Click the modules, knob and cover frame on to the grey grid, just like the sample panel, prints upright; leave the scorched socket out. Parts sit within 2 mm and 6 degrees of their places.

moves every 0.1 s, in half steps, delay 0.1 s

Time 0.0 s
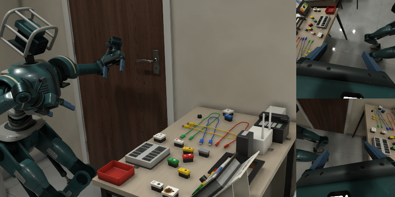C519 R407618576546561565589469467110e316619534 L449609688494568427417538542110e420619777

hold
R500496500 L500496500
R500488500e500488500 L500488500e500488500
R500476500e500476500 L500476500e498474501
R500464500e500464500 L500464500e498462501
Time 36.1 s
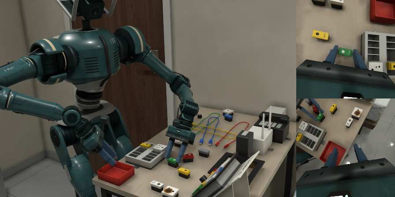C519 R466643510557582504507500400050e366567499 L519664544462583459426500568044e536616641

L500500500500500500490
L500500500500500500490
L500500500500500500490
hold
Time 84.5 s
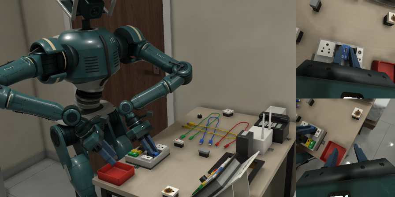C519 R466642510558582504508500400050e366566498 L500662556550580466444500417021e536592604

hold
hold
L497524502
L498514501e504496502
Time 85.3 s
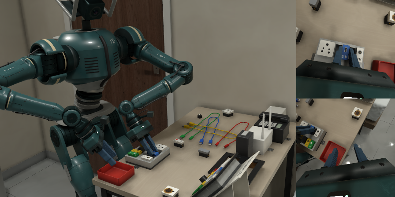C519 R466643510557582504507500400050e366567499 L500662556548581467444500417021e537591604

hold
hold
L500498500501500502510
hold
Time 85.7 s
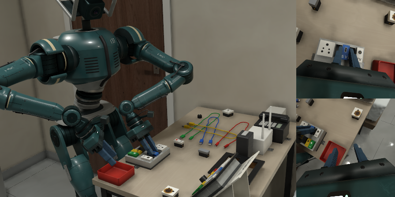C519 R466643510557582504507500400050e366567499 L500662556548582467444500417024e537590604

hold
hold
hold
hold
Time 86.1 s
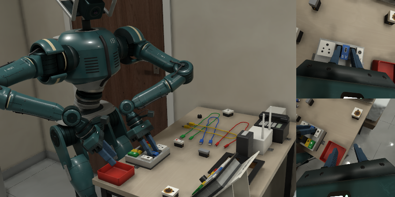C519 R466643510557582504507500400050e366567498 L500661556547582468444500417031e537590604

L500488500
L502474499
L506460498500498500500
L515456497501494502518
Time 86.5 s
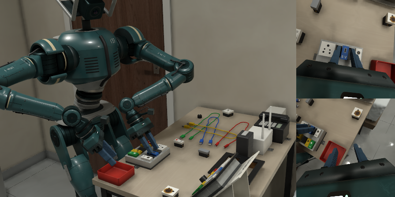C519 R466643510557582504507500400050e366567498 L501657556547582468444500417031e539588605

L534468490502484503500
L557486483504476505524
L575498477503468508500e517486520
L584500476504464509500e516486518
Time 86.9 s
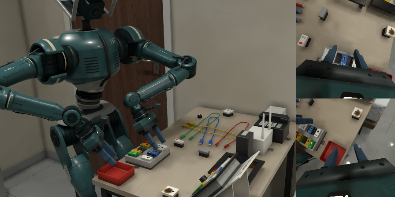C519 R466643510557582504507500400050e366566498 L511652553549584477458500409059e542584608

L585500474504462509500
L587500476502464509500
L585500474502464509500
L587500476502462509500
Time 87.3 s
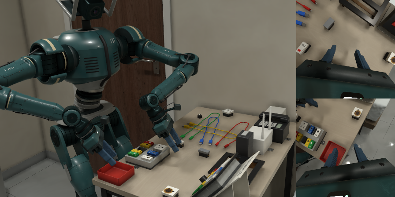C519 R466643510557582504507500400050e366566498 L529652547547588492483500401059e544583611

L581500478502462509500
L574500485499464508500
L556500499499464508500
L541500515499462508500
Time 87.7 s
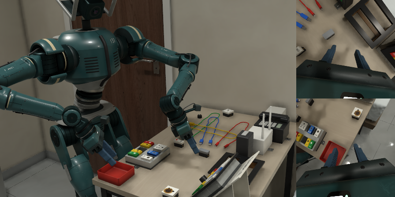C519 R466643510557582504507500400050e366566498 L544652544541591504510500401059e544583610

L518500531497462510500
L500500547496464508500
L480500564496464508500
L469502575496464508500e522504551
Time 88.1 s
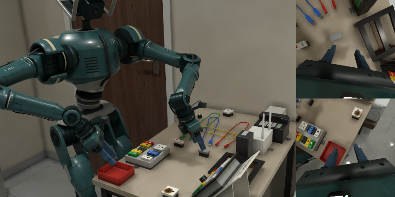C519 R466643510557582504507500400050e366566498 L545652553533594512536500407059e547585617

L462500580496462508500
L460500581496462508500
L459502582494464509500
L459502582494464509500
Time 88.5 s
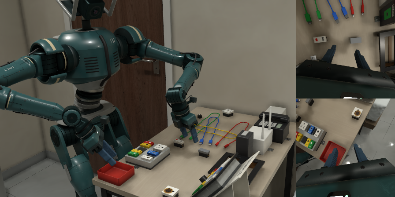C519 R466643510557582504507500400050e366566498 L537652570523596516559499420059e551586630

L459504580494464509500
L461508576495464506500
L469518563496470505500
L479526545498480504500
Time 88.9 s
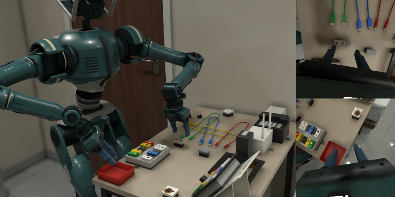C519 R466643510557582504507500400050e366566498 L530654585514598517577499437059e553589643

L488524524498490501500
L496518508498496501500
hold
hold
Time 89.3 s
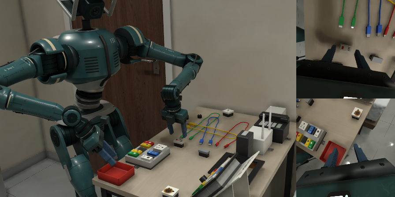C519 R466643510557582504507500400050e366566498 L528658588512598516580500441059e552591646

L500500500
hold
hold
L500506497
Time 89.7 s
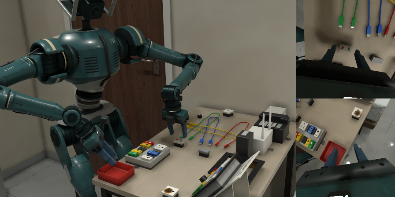C519 R466643510557582504507500400050e366566498 L528658588512598516580500440059e552591646

L500514497
L500526497500502500500
L500534500e497508492
L500532500
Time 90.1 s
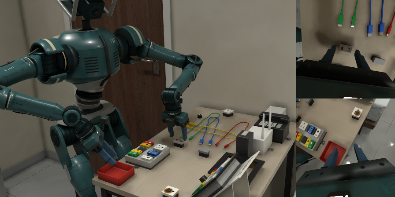C519 R466643510557582504507500400050e366566498 L528663588512598517580500440059e552592645

L500522500
L500510500
hold
hold
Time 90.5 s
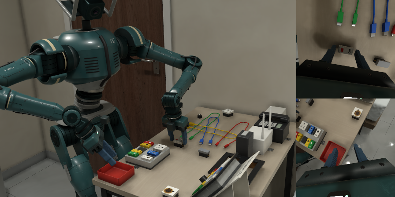C519 R466643510557582504507500400050e366567498 L528665588513598516580500440059e551593645

L500500500500500500460
L500500500500500500460
L500500500500500500460
L500500500500500500460
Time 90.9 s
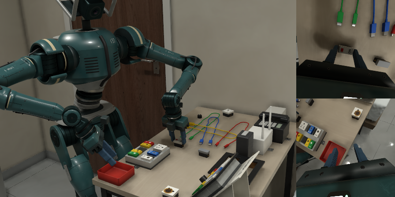C519 R466643510557582504507500400050e366567498 L528665588513598516580500440044e551593645

L500500500500500500490
L500500500500500500490
L500500500500500500490
hold
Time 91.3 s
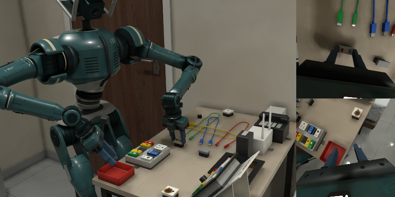C519 R466643510557582504507500400050e366567498 L528665588513598516580500440044e551593645

hold
hold
hold
L500484500
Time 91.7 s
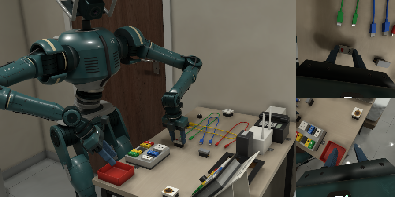C519 R466643510557582504507500400050e366567498 L528665588513598516580500440044e551593645

L500466500
L502442496500502500500
L504432492500506500500
L509444481502518499500
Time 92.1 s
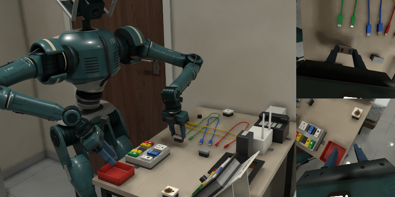C519 R466643510557582504507500400050e366567498 L529655587513598516579500438044e553589645

L513468471503528500500
L516488464501534502500
L518496460500538500500
L518500460499540498500
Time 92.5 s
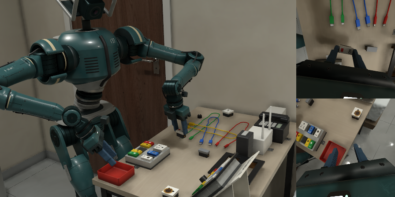C519 R466643510557582504507500400050e366567498 L532651580516598513562500422044e553587641

L519500459500540500500
L518500460500540500500
L518500460500540500500
L516500458500540500500e500486480
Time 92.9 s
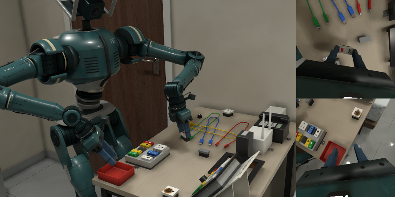C519 R466643510557582504507500400050e366567498 L535651572520598508537500407044e553585636

L518500460500540500500e499486478
L518500460500540500500
L518500460500540500500
L518500460500540500500
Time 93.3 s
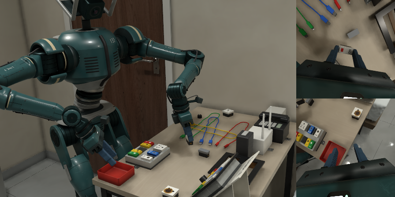C519 R466643510557582504507500400050e366566498 L539651563521598502509500400044e553583631

L516500458498540501500
L519500459500540500500
L518500460500540500500
L516500458500540500500
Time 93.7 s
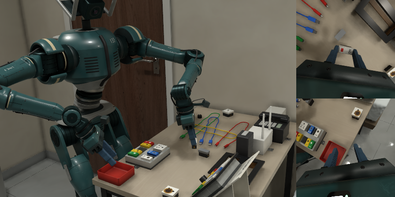C519 R466643510557582504507500400050e366566498 L542651555521598496480500402044e552582627

L518500460500540500500
L514500462500540500500
L512500466500540500500
L503498473500540500500
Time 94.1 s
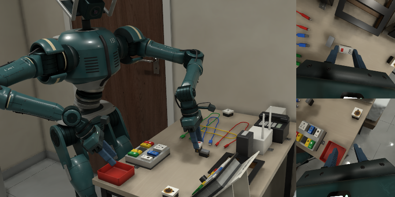C519 R466643510557582504507500400050e366566498 L545651547519598490453500412044e551581624

L494498482500540500500
L484500492501540502500
L476502501501540502500
L467502509500540500500
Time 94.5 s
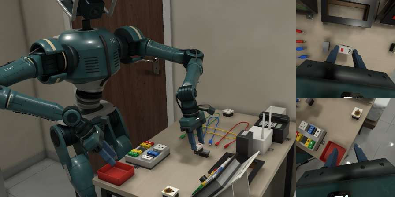C519 R466643510557582504507500400050e366566498 L542651544515598486430500429044e551581624

L462500516500540500500
L459500518501540502500
L460500517501540502500e506492511
L459500515501540502500
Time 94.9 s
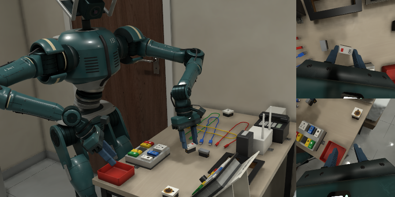C519 R466643510557582504507500400050e366566498 L534651548510598482412500452044e552580627

L457500516500540500500
L459500518500540500500
L460500517501540502500
L459500515501540502500
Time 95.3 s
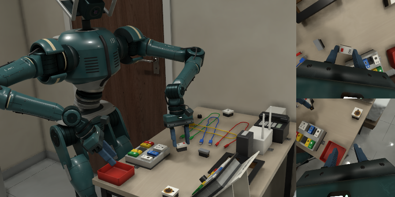C519 R466643510557582504507500400050e366566498 L526651551504598480402500479044e553580629

L459500515501538502500
L459500518501538502500
L460500517501540502500
L460500517498540501500
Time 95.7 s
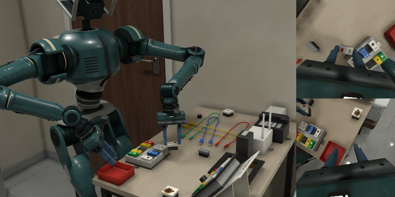C519 R466643510557582504507500400050e366566498 L517651555498598480400500508044e553579630

L459500515500540500500
L459500518500540500500
L457500516501540502500e500492493
L460500517501538502500
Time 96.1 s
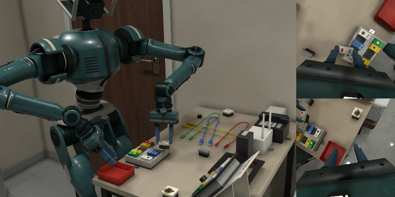C519 R466643510557582504507500400050e366566498 L509651559492598481407500536044e553579629

L462502516501536502500
L469506513500530500500
L479510508500520500500
L488512504500510500500
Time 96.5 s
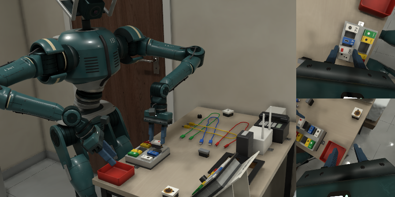C519 R466643510557582504507500400050e366566498 L502652561488598483416500555044e553579628

L496510501
L500506500
L502502499500500500500
hold
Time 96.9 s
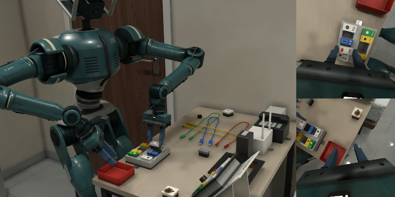C519 R466643510557582504507500400050e366566498 L502653561488598483417500556044e553580628

L500500500
hold
hold
hold
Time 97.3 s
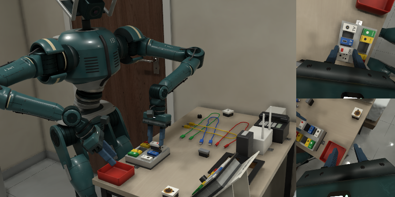C519 R466643510557582504507500400050e366566498 L502653561488598483417500556044e553580628

L500508500
L500516500
L500520500
L500520500
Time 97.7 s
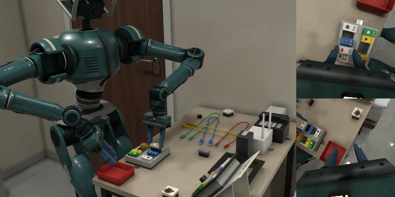C519 R466643510557582504507500400050e366566498 L502656561488598483417500556044e552581627

L500522500
L500520500
L500514500
hold
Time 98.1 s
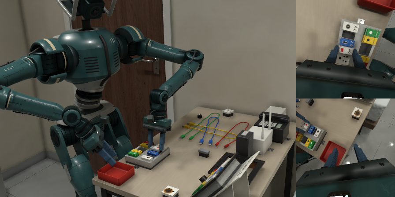C519 R466643510557582504507500400050e366566498 L502659561488598483417500556044e552583627

hold
hold
L500518503
L500528503
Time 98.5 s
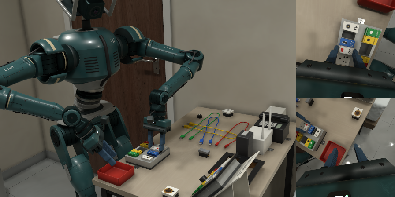C519 R466643510557582504507500400050e366566498 L502660561488598483417500556044e552583627

L501538502
L501546502
L500544503
hold
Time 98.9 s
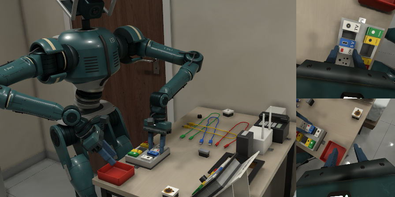C519 R466642510558582504508500400050e366566498 L502662561488598482417500556044e551585628

hold
L500534503
L500526503
L500514503
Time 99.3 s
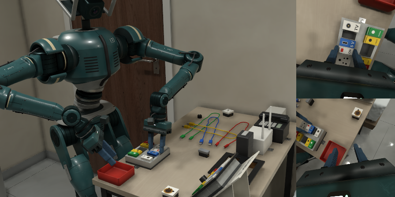C519 R466643510557582504507500400050e366566498 L502662561488598482417500556044e551585628

L498508501
L498504501
L498502501
hold
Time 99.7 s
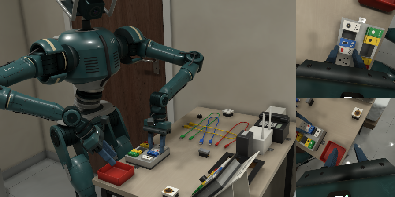C519 R466643510557582504507500400050e366566498 L502662561488598482417500556044e551585628

hold
L500500500
L500498500502500499510
hold
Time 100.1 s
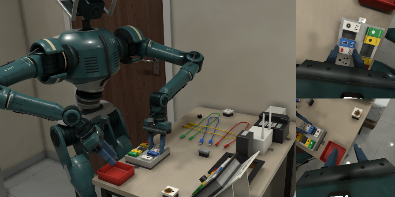C519 R466643510557582504507500400050e366566498 L502662561488598482417500556047e551585627

L500498500
hold
hold
hold
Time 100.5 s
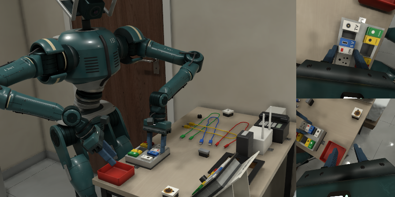C519 R466643510557582504507500400050e366566498 L502662561489598483417500556054e551584627

L500486500e503486498
L500472500
L507456500498500501500
L517448500498502504503
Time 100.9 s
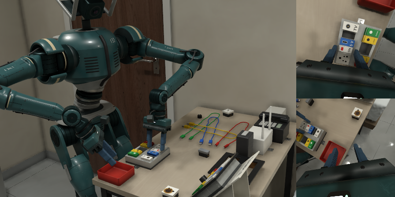C519 R466643510557582504507500400050e366566498 L502656561488598483417500556054e552581628

L544460500492504506500
L570480501487504509500
L593498501484504512500
L604502500482506513500
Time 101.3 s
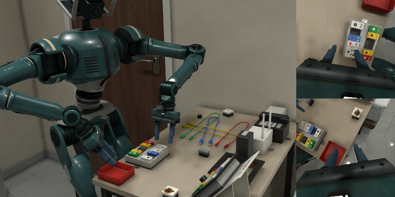C519 R466643510557582504507500400050e366566498 L515651561482595475419500559057e556577640

L608502502481508514500
L610502501482508516503
L608504502482506516500
L603510501481506514500
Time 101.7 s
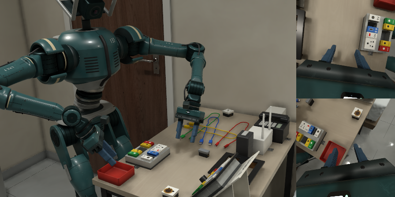C519 R466643510557582504507500400050e366566498 L538651561470588464422499562060e556579652

L583518501484506512500
L557526500489506508500
L529524499
L510518500
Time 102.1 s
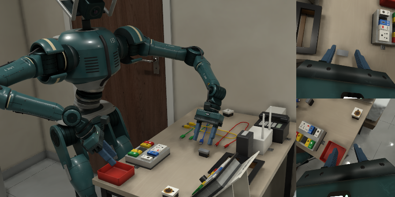C519 R466643510557582504507500400050e366566498 L551655561463583458424499565060e555584652

L502508499
hold
hold
hold
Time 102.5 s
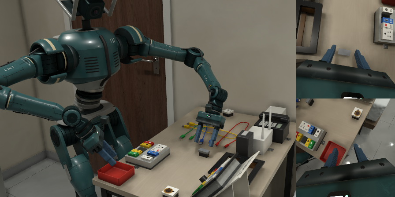C519 R466643510557582504507500400050e366566498 L552656561464583458424500565060e555584652

hold
hold
L500506500500498500500
L500514500500496500500
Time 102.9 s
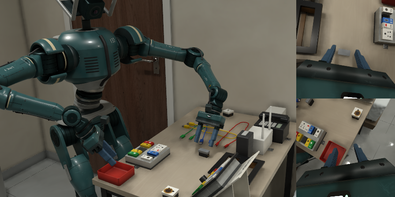C519 R466643510557582504507500400050e366566498 L552657561464583458424500564060e554585652

L498528501
L500536500
L500532500
L500520500
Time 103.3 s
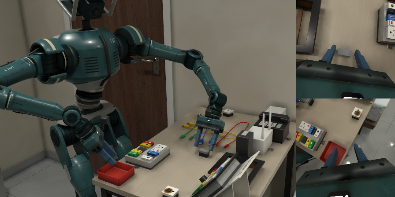C519 R466643510557582504507500400050e366566498 L552663561464583457423500564060e554588651

L500510500
hold
L500500500
L500500500500500500460
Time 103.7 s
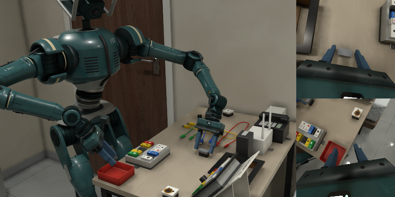C519 R466643510557582504507500400050e366566498 L552664561465583457423500563060e553588651

L500500500500500500460
L500500500500500500460
L500500500500500500460
L500500500500500500490
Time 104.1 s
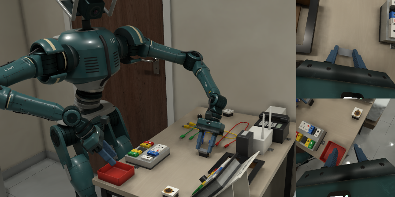C519 R466643510557582504507500400050e366566498 L552664561465583457423500563044e553588651

L500500500500500500490
L500500500500500500490
hold
hold
